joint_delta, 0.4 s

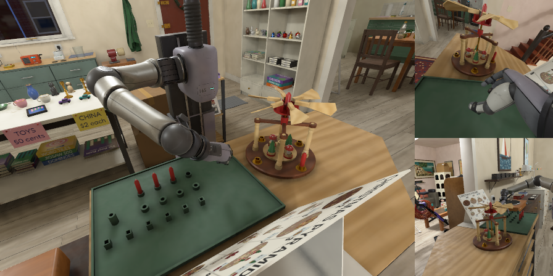R joints 109 55 56 88 -28 -64 -43, 454 -136 108, -50 23 -84, 46 89 -3, 29, tips 12 11 105, 12 68 106, 5 37 62, -8 34 55. Torso joints 741. Base. Camera 869 -360 485, -76 35 -54, 46 89 -7

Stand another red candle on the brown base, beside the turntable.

R594702454606349436354500t500500500m500500500r500500500 B500500500
